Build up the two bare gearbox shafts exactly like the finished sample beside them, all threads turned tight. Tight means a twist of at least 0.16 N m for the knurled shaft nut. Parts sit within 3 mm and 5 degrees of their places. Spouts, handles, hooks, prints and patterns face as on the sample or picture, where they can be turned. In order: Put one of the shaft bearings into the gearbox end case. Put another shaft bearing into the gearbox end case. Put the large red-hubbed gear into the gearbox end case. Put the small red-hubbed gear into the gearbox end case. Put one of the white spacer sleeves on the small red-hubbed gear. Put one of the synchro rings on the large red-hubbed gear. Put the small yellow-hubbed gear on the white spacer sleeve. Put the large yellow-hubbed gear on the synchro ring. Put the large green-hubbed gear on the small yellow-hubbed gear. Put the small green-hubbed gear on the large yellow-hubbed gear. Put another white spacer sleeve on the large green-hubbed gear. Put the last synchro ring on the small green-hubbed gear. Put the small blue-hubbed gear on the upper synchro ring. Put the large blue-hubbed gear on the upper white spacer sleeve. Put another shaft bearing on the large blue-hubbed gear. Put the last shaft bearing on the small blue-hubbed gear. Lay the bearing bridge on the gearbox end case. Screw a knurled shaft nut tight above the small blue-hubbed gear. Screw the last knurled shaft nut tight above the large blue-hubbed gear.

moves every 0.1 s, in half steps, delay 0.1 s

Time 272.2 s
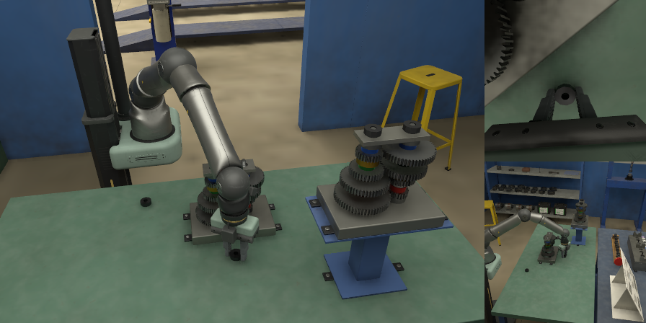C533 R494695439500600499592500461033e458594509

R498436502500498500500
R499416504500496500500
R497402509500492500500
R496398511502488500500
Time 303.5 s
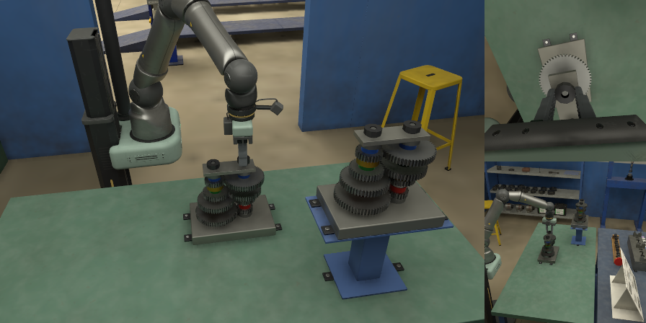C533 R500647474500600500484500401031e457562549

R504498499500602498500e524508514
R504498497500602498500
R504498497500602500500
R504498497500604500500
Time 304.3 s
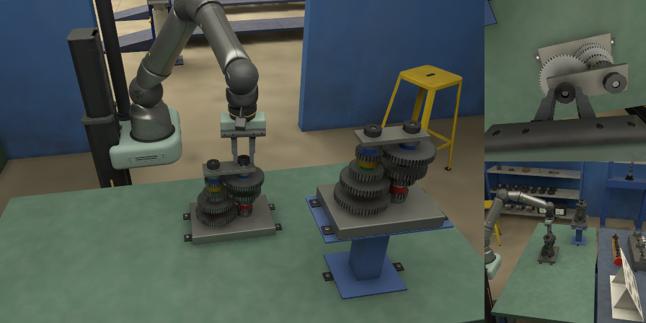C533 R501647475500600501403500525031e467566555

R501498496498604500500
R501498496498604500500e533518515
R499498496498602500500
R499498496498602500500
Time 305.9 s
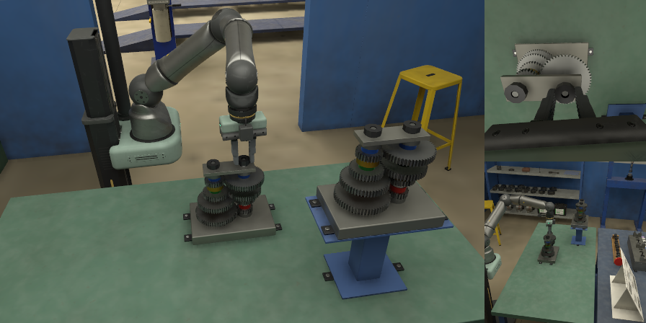C533 R501648474500600500598500519031e490584564

hold
R500500500500500500500
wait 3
R500498502500486500511
R500498502500472500500
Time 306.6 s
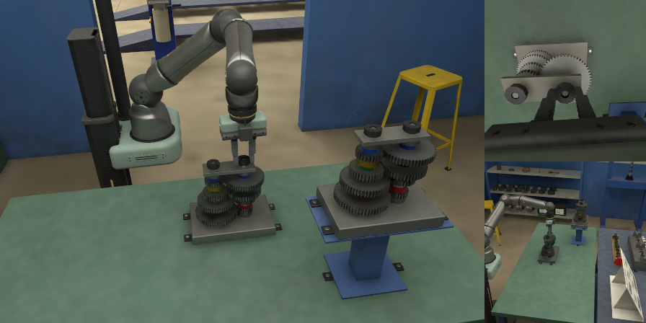C533 R501648474500600500597500526042e490584564

R500498502500454500500
R500500500500436502500
R498500500500418502500
R500500500500404500500
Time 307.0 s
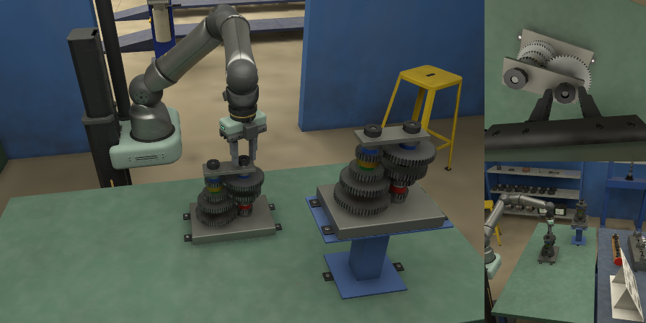C533 R501648474500600500569500572042e486579563

R500500500500398500500e474474492
R500500500500398500500
R500500500500398500500
R498500500500398500500
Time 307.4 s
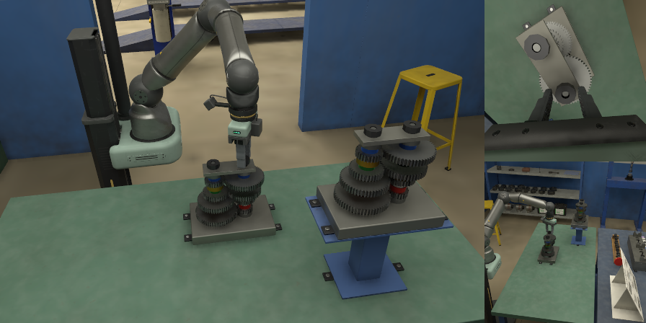C533 R501648474500600500507500600042e479573561

R500500500500398500500
R500500500500396500500
R500500500500398500500
R500500500500398500500e478488487
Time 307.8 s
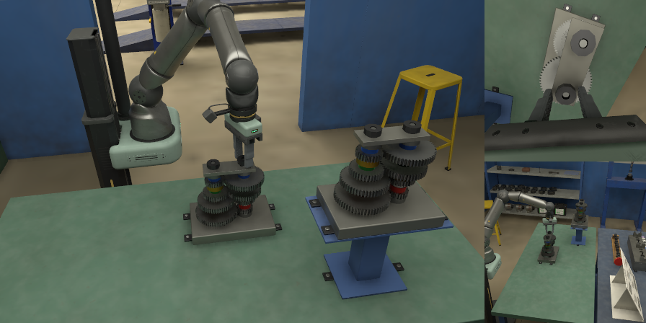C533 R501648474500600499434500575042e472568558

R500498500500398500500
R500500500500398500500
R500500500500398500500
R500500500500396502500
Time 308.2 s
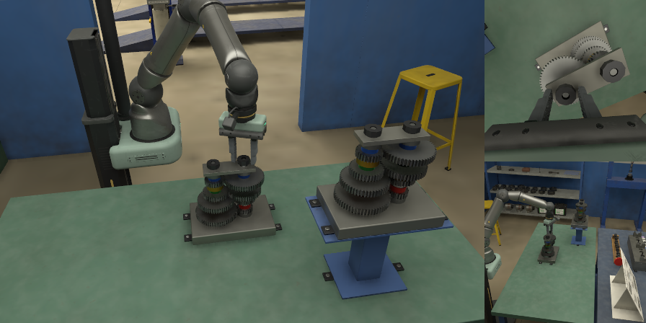C533 R501648474500600500400500507042e467565555

R500498500500396502500
R500500500500398500500
R500500500500398500500
R500500500500398500500
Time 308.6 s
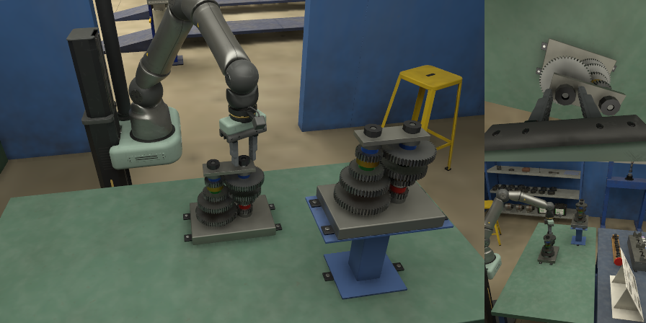C533 R501647474500600500426500433042e461563552

R500500500500398500500
R500500500500398500500
R500500500500398500500
R500500500500398500500
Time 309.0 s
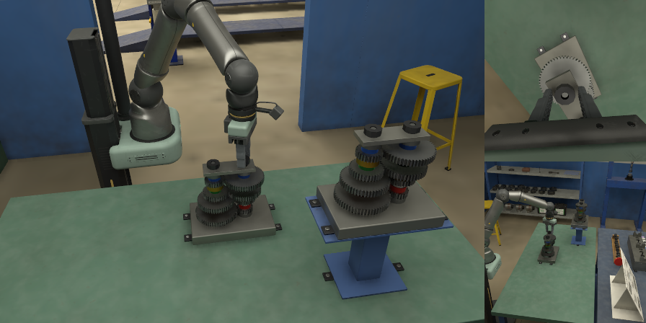C533 R501648474500600500495500400042e457562549

R500500500500398500500
R500500500500396500500
R500500500500396500500
R500500500500398500500e491498493
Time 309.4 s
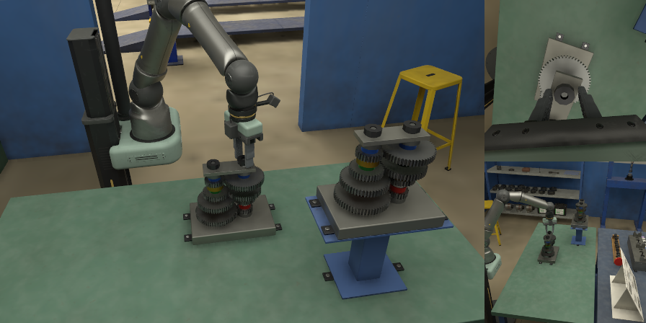C533 R501648474500600500568500426042e453561546

R500500500500398500500
R500500500500398500500
R498500500500398500500
R500500500500400500500
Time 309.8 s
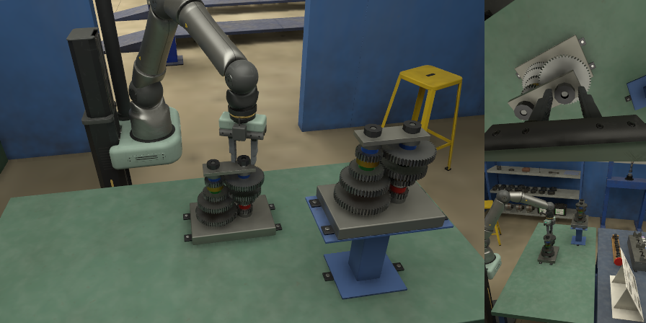C533 R500648474500600500600500506042e450561544

R500500500500412500500
R500500500500430500500
R500500500500462500500
R502500500500488500500
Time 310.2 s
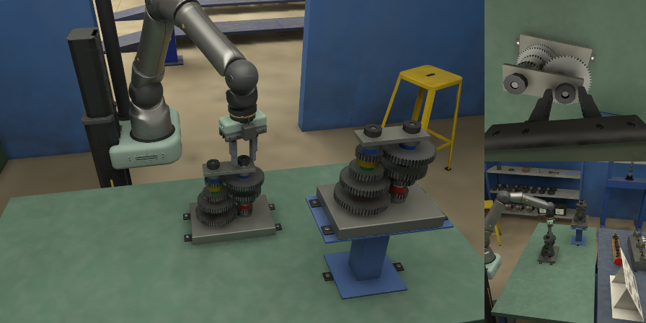C533 R501647474500600500589500546042e448561542

R500500500
hold
R500500500500504500486
R500500500500514500500
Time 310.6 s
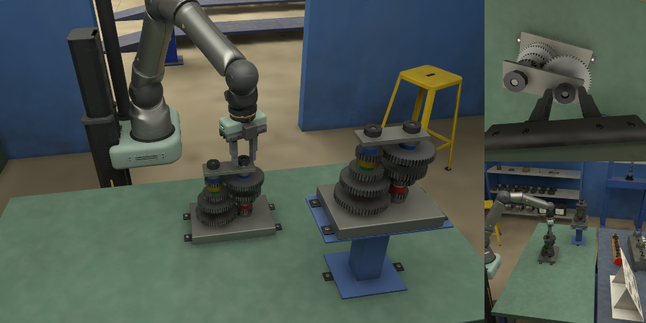C533 R501647474500600500589500546042e448561542

R500500500500526500500
R500500500500546500500
R500500500500564500500
R500500500500582500493
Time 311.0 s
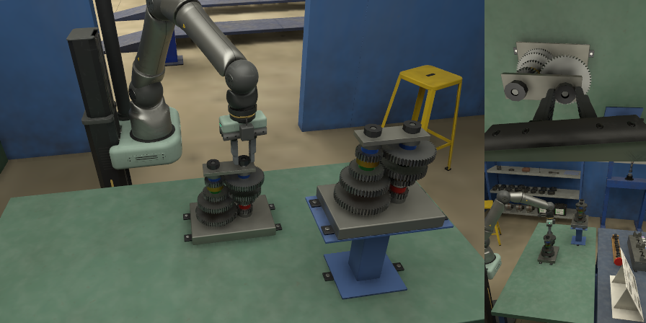C533 R500647474500600500600500506033e449561543

R500500500500596500500
R502500500500602500500
R502500500500602500500
R502500500500602500500
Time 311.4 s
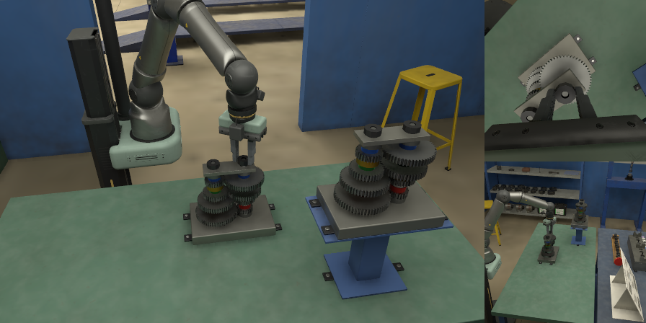C533 R500648474500600500575500434033e453561545

R502500500500604500500
R502500500500604500500
R504500499500602500500
R504500499500602500500
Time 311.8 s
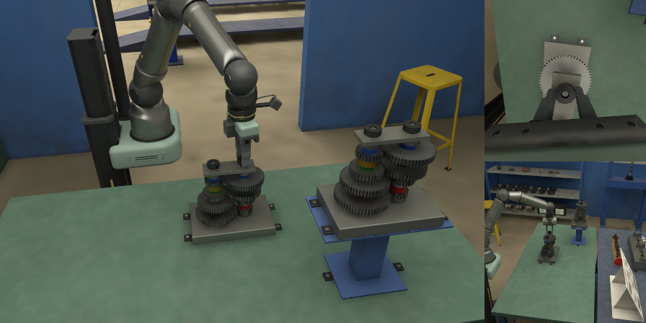C533 R500648474500600500516500401033e456562548

R504500497500604500500e525506516
R500500498500604500500
R500500498500602500500
R500500498500602500500
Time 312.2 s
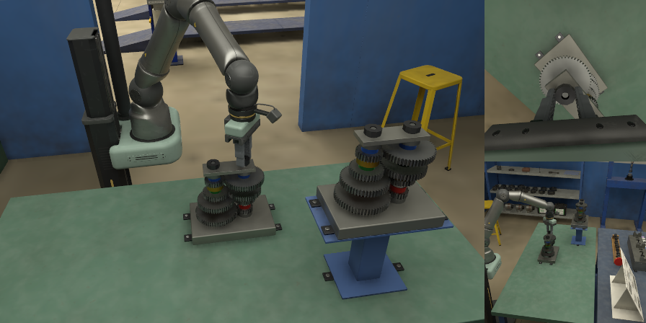C533 R501648474500600500441500420031e461563551

R500500500500604500500
R500500500500604500500
R500500500500602500500
R500500500500602500500
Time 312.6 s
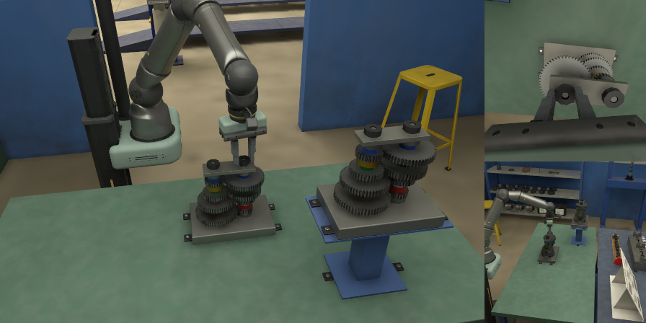C533 R500648474500600500401500486031e465565554

R500500500500604500500
R502500500500604500500
R502500500500602500500e533520515
R502500500500602500500
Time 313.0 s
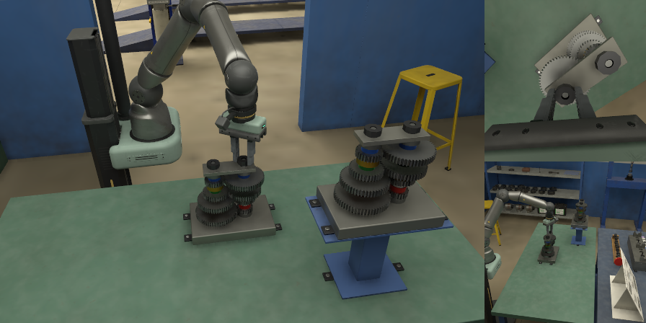C533 R500648474500600500420500561031e471568557

R502500500500602500500
R502500500500604500500
R502500500500604500500
R502500498500602500500
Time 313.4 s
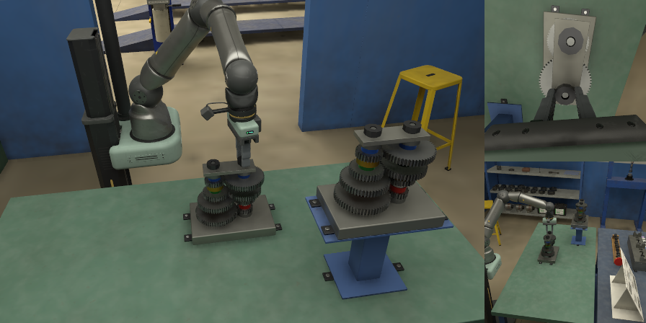C533 R500648474500600500488500599031e477572560

R502500498500602500500
R502500498500604500500e534530511
R502500498500604500500
R502500498500602500500
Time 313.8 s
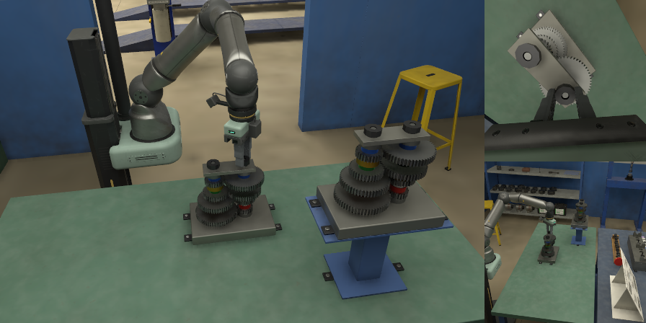C533 R500648474500600500562500579031e484578562

R502500498500600500500
R502500498498588500500
R501500496498570500500
R501500496500540500500
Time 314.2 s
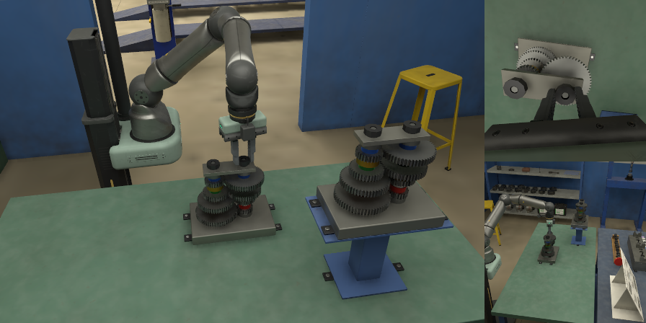C533 R500648474500600500597500524031e489583564

Re508510501
hold
hold
R500500500500500500500
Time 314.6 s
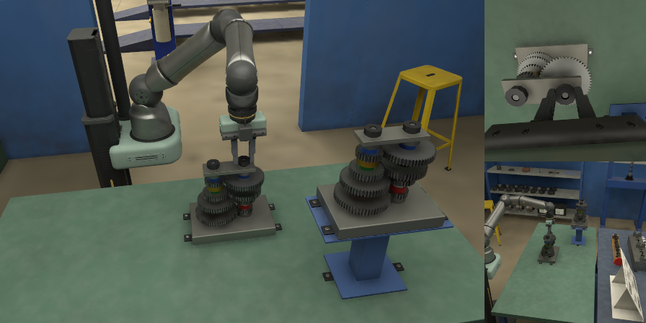C533 R500648474500600501598500518031e490584564

hold
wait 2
R502500498498486500511
R501500496498470500500
R501500496500452500500
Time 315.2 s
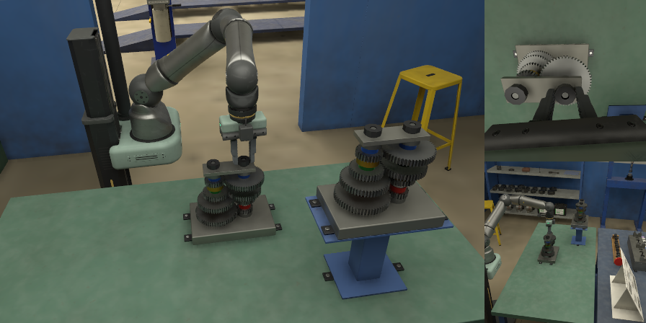C533 R501648474500600500596500529042e490583564

R500500500500434500500
R498500500500416500500
R498500500500402500500
R500500500500398500500e474474492
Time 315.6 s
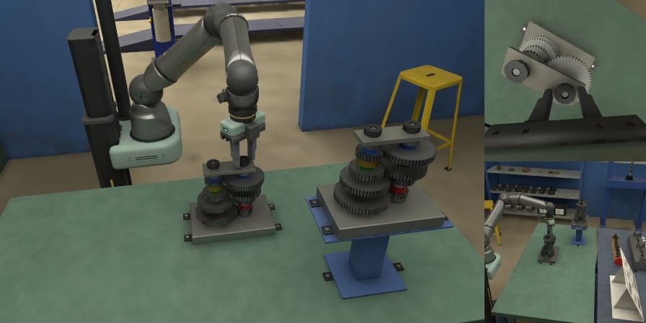C533 R501648474500600500561500579042e484578562

R500500500500396500500
R500500500500396500500
R500498500500396500500
R500500500500396500500
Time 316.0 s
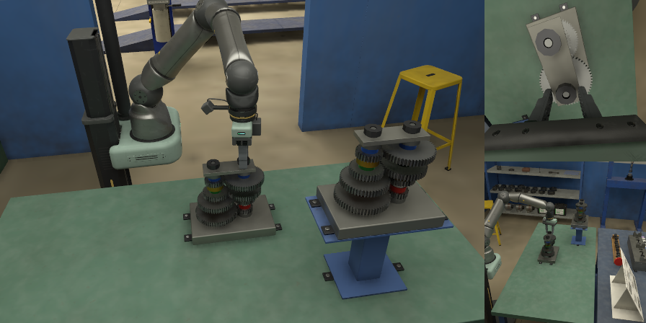C533 R501648474500600500486500599042e478572560

R500500500500396500500
R498500500500394500500
R500500500500396500500e476486488
R500500500500396500500
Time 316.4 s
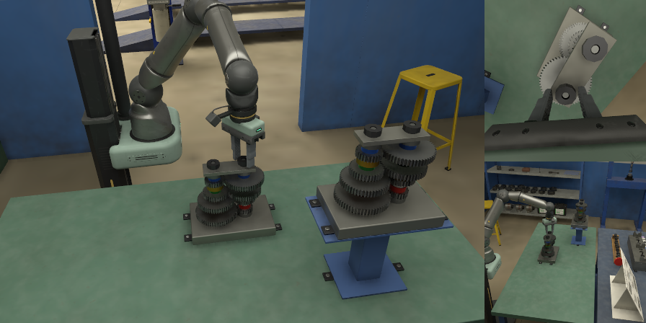C533 R501648474500600500413500550042e471568557

R500500500500396500500
R500498500500396500500
R502500500500396500500
R500500500500396500500
